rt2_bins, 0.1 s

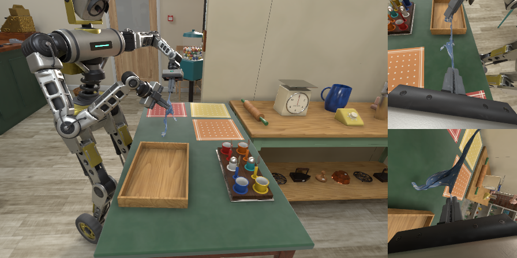R 399 68 179, 37 66 -65, 10 67 73, 2. L 302 256 187, 26 -64 -72, -96 -25 -12, 2. Base. Camera 909 -700 543, -38 80 -46, 89 45 4

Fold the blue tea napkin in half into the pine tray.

0 120 123 124 126 130 126 255 120 123 123 127 129 130 255 128 128 128
